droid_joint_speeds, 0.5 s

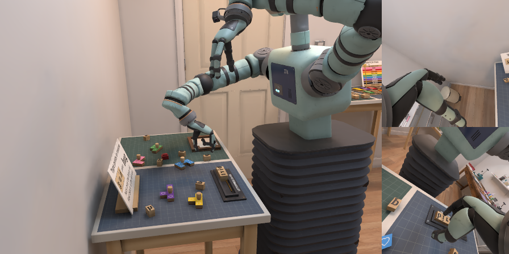R joints 82 16 -66 66 147 -113 -57, 421 60 92, 0 0 -100, -93 36 0, 26, tips 13 13 105, 13 66 106, 5 36 62. L joints 138 93 -99 116 135 -131 140, 435 352 407, 0 1 -100, -64 -77 -1, 81, tips 13 10 103, 18 -89 104, 3 -90 105. Torso joints 230. Base. Camera 625 1018 497, -15 -94 -31, -98 17 -4

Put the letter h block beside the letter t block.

[0.00, 0.00, 0.00, 0.00, 0.00, 0.00, 0.00, 0.67, 0.000, 0.000, 0.000, 0.000, 0.000, 0.000, 0.000, 0.000, 0.000, 0.00, 0.00, 0.00, 0.00, 0.00, 0.00, 0.00, 0.24, 0.000, 0.000, 0.000, -0.008, 0.000, 0.000, 0.002, 0.105, -0.068, 0.000, 0.000, 0.000, 0.000]
